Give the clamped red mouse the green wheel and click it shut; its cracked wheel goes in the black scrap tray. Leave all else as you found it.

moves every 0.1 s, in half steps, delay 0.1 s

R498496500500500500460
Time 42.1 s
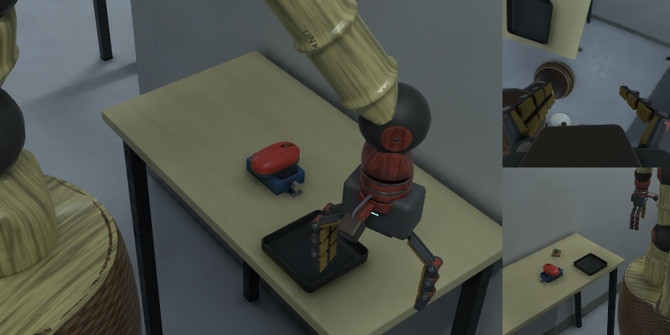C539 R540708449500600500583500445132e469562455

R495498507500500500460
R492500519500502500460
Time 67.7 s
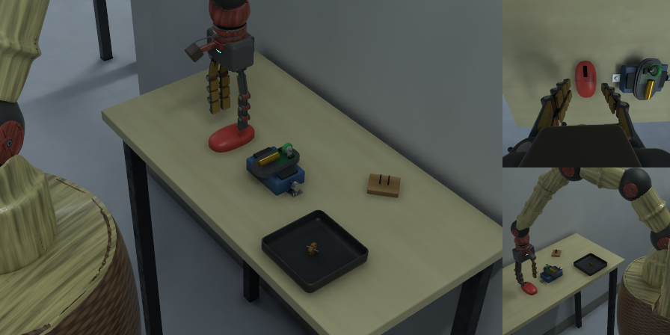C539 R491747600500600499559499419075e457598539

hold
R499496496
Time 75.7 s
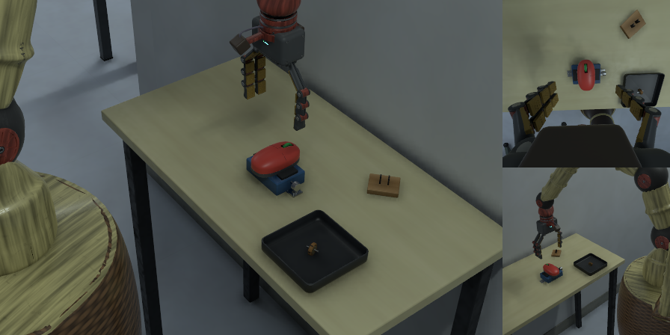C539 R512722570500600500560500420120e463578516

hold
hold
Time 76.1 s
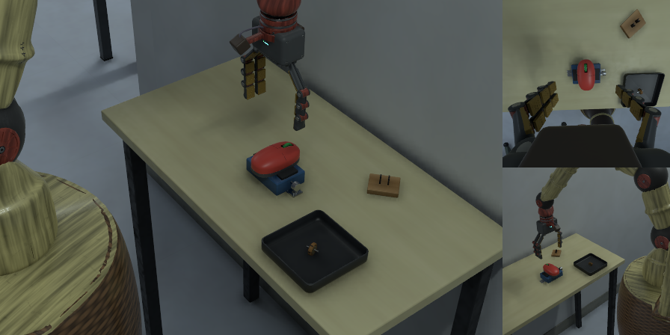C539 R512722570500600500560500420120e463578516

hold
hold
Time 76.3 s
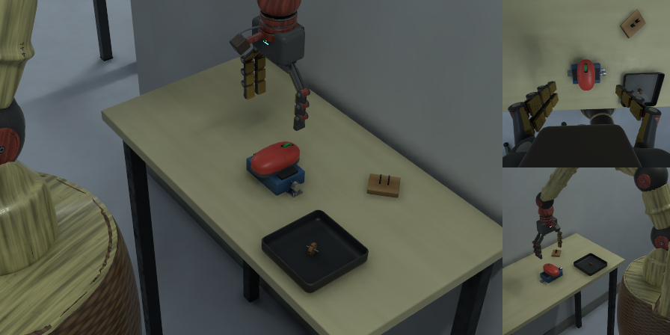C539 R512722570500600500560500420120e463578516

hold
hold
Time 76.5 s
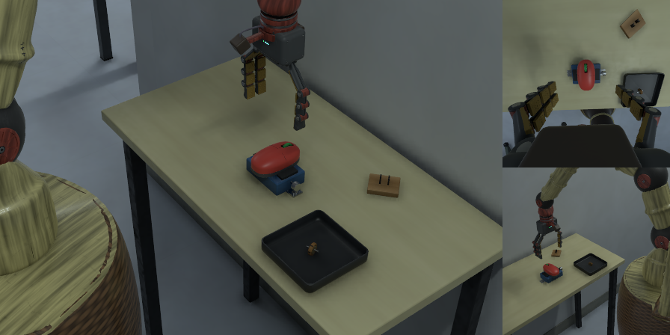C539 R512722570500600500560500420120e463578516

done
